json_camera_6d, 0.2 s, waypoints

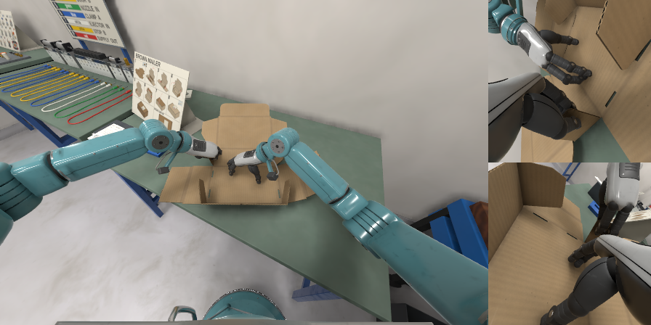R 2 51 604, -1 65 76, -93 -30 24, 92, tips 15 -9 124, 21 99 126, 5 97 124. L -124 -23 609, -2 17 99, -100 2 -2, 0, tips 15 -41 123, 21 -52 125, 6 -53 125. Base. Head 0 49. Camera 1302, 0 -66 -75
{"right": {"position": [0.002, 0.051, 0.604], "rotation": [-0.380, 0.698, -0.607, -0.925, -0.296, 0.238], "gripper": 0.092, "thumb": [0.015, -0.009, 0.124], "index": [0.021, 0.099, 0.126], "middle": [0.005, 0.097, 0.124]}, "left": {"position": [-0.124, -0.023, 0.609], "rotation": [0.019, 0.986, -0.167, -1.000, 0.016, -0.021], "gripper": 0.000, "thumb": [0.015, -0.041, 0.123], "index": [0.021, -0.052, 0.125], "middle": [0.006, -0.053, 0.125]}, "base": [0.000, 0.000, 0.000], "head": [0.002, 0.849]}

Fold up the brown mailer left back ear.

{"right": {"position": [0.005, 0.061, 0.613], "rotation": [-0.383, 0.692, -0.612, -0.924, -0.289, 0.252], "gripper": 0.088, "thumb": [0.016, -0.005, 0.125], "index": [0.021, 0.099, 0.126], "middle": [0.004, 0.098, 0.125]}, "left": {"position": [-0.124, -0.007, 0.602], "rotation": [0.019, 0.997, -0.081, -1.000, 0.017, -0.019], "gripper": 0.000, "thumb": [0.020, -0.074, 0.105], "index": [0.019, -0.030, 0.113], "middle": [0.005, -0.042, 0.118]}, "base": [0.000, 0.000, 0.000], "head": [0.002, 0.849]}
